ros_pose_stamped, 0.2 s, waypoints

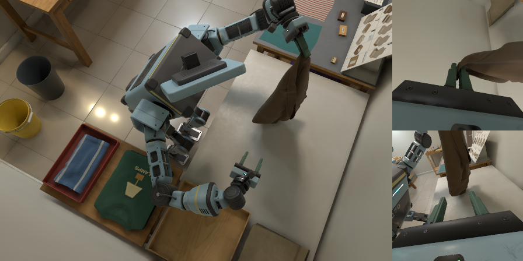R 553 -212 302, -1 95 -31, 100 1 0, 54. L 563 133 604, 76 -57 -32, -21 25 -95, 7. Base. Camera 556 -629 1543, -21 31 -93, 88 47 -4
right_pose: {position: {x: 0.5531, y: -0.2123, z: 0.3022}, orientation: {x: -0.571, y: -0.575, z: -0.413, w: 0.416}}
right_gripper: {position: 0.0542}
left_pose: {position: {x: 0.5629, y: 0.1331, z: 0.6042}, orientation: {x: -0.335, y: 0.739, z: -0.515, w: 0.278}}
left_gripper: {position: 0.0075}
base: {forward: 0.0000, left: 0.0000, turn_left: 0.000}

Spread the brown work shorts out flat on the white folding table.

right_pose: {position: {x: 0.5510, y: -0.2094, z: 0.3031}, orientation: {x: -0.569, y: -0.573, z: -0.415, w: 0.419}}
left_pose: {position: {x: 0.5588, y: 0.1317, z: 0.6062}, orientation: {x: -0.301, y: 0.751, z: -0.531, w: 0.251}}
left_gripper: {position: 0.0000}
